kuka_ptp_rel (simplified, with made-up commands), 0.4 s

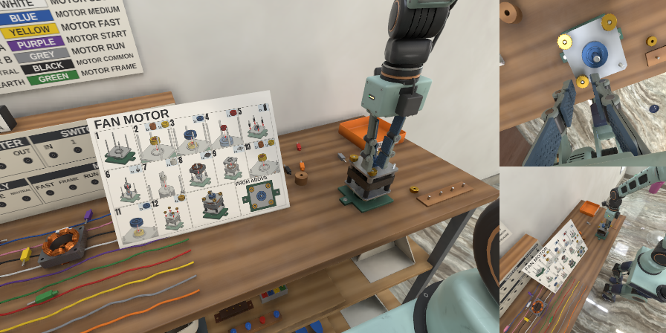R joints 13 15 -13 124 6 41 156, 375 -161 146, 0 0 -100, -11 -99 0, 26. Torso joints 405. Base. Camera 16 244 489, 77 -24 -59, -33 -94 -6

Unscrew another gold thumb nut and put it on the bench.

PTP_REL {A1 -0.41, A2 1.55, A3 -0.39, A4 1.04, A5 0.91, A6 -2.93, A7 3.08}
GRIP(10.4)
